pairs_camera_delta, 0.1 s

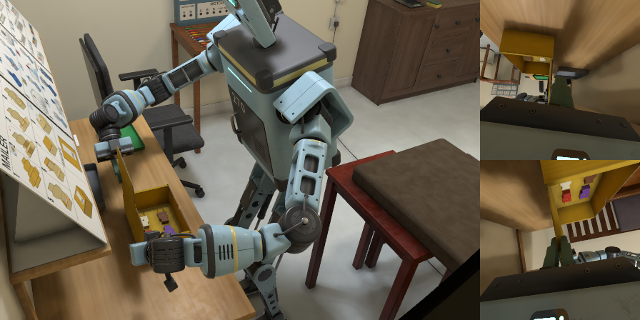R -358 55 1371, 34 91 -24, 90 -23 38, 6. L -248 224 1157, -45 9 89, -88 11 -46, 0. Base. Camera 1883, 5 -79 -61

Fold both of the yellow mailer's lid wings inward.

R: position x=+1 y=-1 z=+0 rotation rx=-0.1 ry=+0.0 rz=+0.1 grip=-6 | L: position x=+1 y=+0 z=+0 rotation rx=-0.2 ry=-0.1 rz=-0.2 | base forward=+0 left=+0 turn_left=+0.0
